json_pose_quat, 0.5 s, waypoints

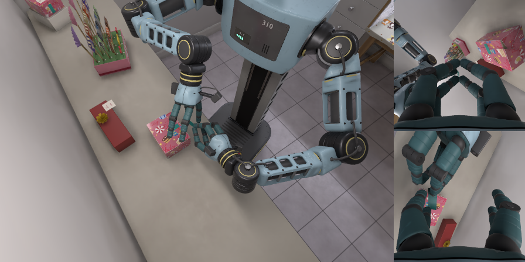R 494 31 1104, 51 26 -82, 79 25 57, 112, tips 19 -66 131, 19 66 131, -19 66 131, -19 -67 132. L 450 52 1049, -24 -93 -28, 60 9 -79, 0, tips 19 8 130, 19 -6 130, -19 -7 130, -19 6 130. Base. Camera 683 261 1680, -31 -30 -90, -67 75 -2
{"right": {"position": [0.494, 0.031, 1.104], "rotation": [0.137, 0.553, 0.777, 0.267], "gripper": 0.112, "thumb": [0.019, -0.066, 0.131], "index": [0.019, 0.066, 0.131], "middle": [-0.019, 0.066, 0.131], "ring": [-0.019, -0.067, 0.132]}, "left": {"position": [0.450, 0.052, 1.049], "rotation": [0.102, 0.332, 0.729, -0.589], "gripper": 0.000, "thumb": [0.019, 0.008, 0.130], "index": [0.019, -0.006, 0.130], "middle": [-0.019, -0.007, 0.130], "ring": [-0.019, 0.006, 0.130]}, "base": [0.000, 0.000, 0.000]}

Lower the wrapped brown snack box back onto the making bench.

{"right": {"position": [0.491, 0.018, 1.105], "rotation": [0.137, 0.553, 0.777, 0.268], "ring": [-0.019, -0.067, 0.130]}, "left": {"rotation": [0.102, 0.331, 0.730, -0.589], "thumb": [0.019, 0.007, 0.130], "index": [0.019, -0.004, 0.129], "middle": [-0.019, -0.004, 0.129], "ring": [-0.019, 0.003, 0.129]}}
